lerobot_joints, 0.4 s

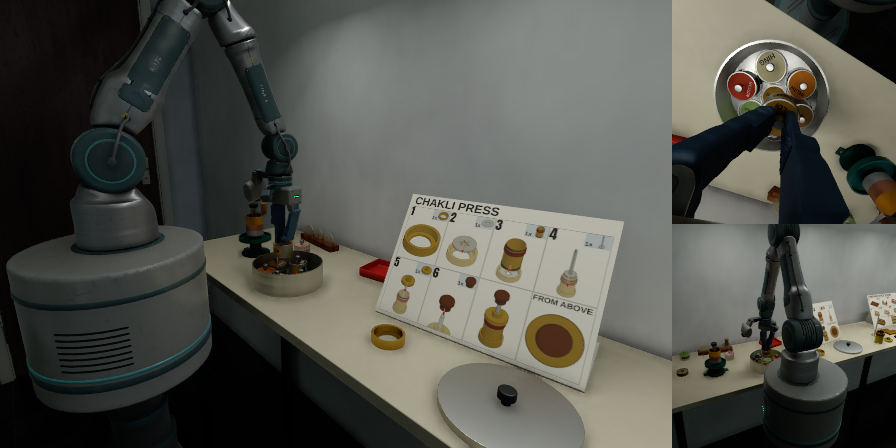R joints 67 25 133 1 22 -17, 181 -355 127, 0 1 -100, 78 62 1, 12. Torso joints 253. Base. Camera -799 -280 420, 94 -22 -25, -23 -97 1
{"j1.pos": 67.2, "j2.pos": 25.3, "j3.pos": 132.9, "j4.pos": 1.2, "j5.pos": 22.1, "j6.pos": -16.7, "grip.pos": 14, "t1.pos": 253.3, "forward.pos": 0.0, "left.pos": 0.0, "turn_left.pos": 0.0}

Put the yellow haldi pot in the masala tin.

{"j1.pos": 68.5, "j2.pos": 26.8, "j3.pos": 131.9, "j4.pos": 0.0, "j5.pos": 21.5, "j6.pos": -16.7, "grip.pos": 9, "t1.pos": 253.3, "forward.pos": 0.0, "left.pos": 0.0, "turn_left.pos": 0.0}
